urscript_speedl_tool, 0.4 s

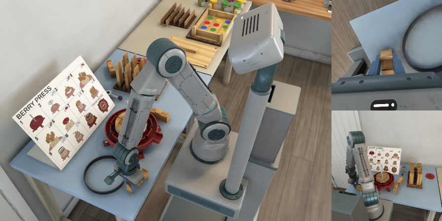R -140 1105 628, 0 100 0, -78 0 62, 27. Base. Camera 1146, 0 73 68, 100 0 0

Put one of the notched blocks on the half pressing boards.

speedl(in_tool([-0.085, 0.059, -0.144, -0.03, 0.00, -0.12]), a=5)
rq_move(255)
set_base([0.000, 0.000, 0.000])
